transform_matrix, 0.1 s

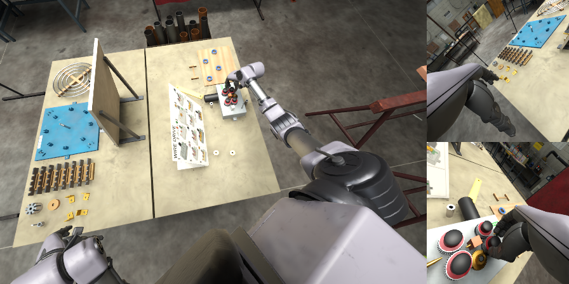R 576 -519 102, 0 0 -100, 100 8 0, 32, tips 15 24 125, 23 70 125, 5 70 125, -11 40 66, -27 38 60. L 380 394 288, 0 0 -100, -78 -63 0, 96, tips 15 12 123, 26 -105 124, 5 -106 125, -16 -106 122, -40 -102 103. Base. Camera 199 -34 842, 24 -21 -95, -66 -75 0
right matrix: -0.083 0.997 -0.004 0.576 0.997 0.083 -0.001 -0.519 -0.001 -0.005 -1.000 0.102; gripper: 0.032; thumb: 0.015 0.024 0.125; index: 0.023 0.070 0.125; middle: 0.005 0.070 0.125; ring: -0.011 0.040 0.066; little: -0.027 0.038 0.060
left matrix: 0.629 -0.778 -0.002 0.380 -0.778 -0.629 -0.002 0.394 0.001 0.003 -1.000 0.288; gripper: 0.096; thumb: 0.015 0.012 0.123; index: 0.026 -0.105 0.124; middle: 0.005 -0.106 0.125; ring: -0.016 -0.106 0.122; little: -0.040 -0.102 0.103
base: 0.000 0.000 0.000

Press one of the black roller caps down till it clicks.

right matrix: -0.083 0.997 -0.005 0.576 0.997 0.083 -0.001 -0.519 0.000 -0.005 -1.000 0.112; gripper: 0.031; thumb: 0.015 0.023 0.125; index: 0.022 0.070 0.125; ring: -0.012 0.040 0.065; little: -0.027 0.038 0.059
left matrix: 0.628 -0.779 -0.003 0.380 -0.779 -0.628 -0.003 0.394 0.001 0.005 -1.000 0.287
